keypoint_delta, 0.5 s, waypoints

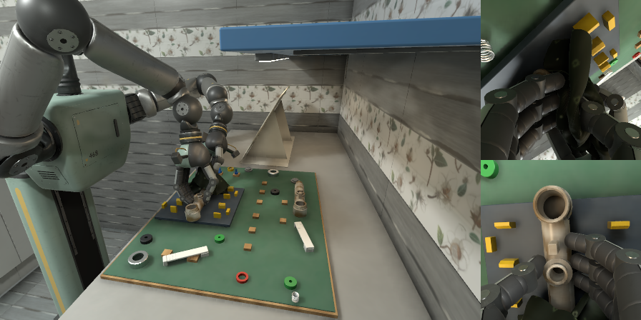R -121 347 603, 8 95 -29, -98 14 17, 21, tips 0 -22 145, 23 13 145, 0 16 146, -23 17 147. L -100 326 688, -14 65 -75, 61 -54 -58, 7, tips 0 17 145, 23 -6 146, 0 -8 147, -23 -7 147. Base. Camera 397, -1 37 93, 100 2 0

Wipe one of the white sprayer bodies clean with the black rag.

R500502498487502505516498500t500513496i500496499m500494498r500493498 L495501474497502503503497498t500498499i500500500m500502499r500501500 B500500500
